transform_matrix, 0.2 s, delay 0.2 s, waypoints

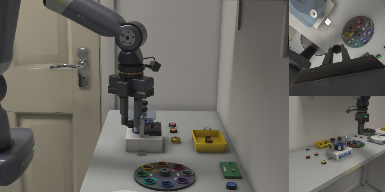R 482 -100 979, 0 0 -100, 86 -51 0, 27. Camera 499 -1178 1340, 2 96 -26, 100 -1 1
matrix: 0.514 0.858 -0.003 0.482 0.858 -0.514 -0.001 -0.100 -0.002 -0.003 -1.000 0.979; gripper: 0.027

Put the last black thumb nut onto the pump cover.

matrix: 0.236 0.972 -0.006 0.504 0.972 -0.236 0.001 -0.025 0.000 -0.006 -1.000 1.006; gripper: 0.023
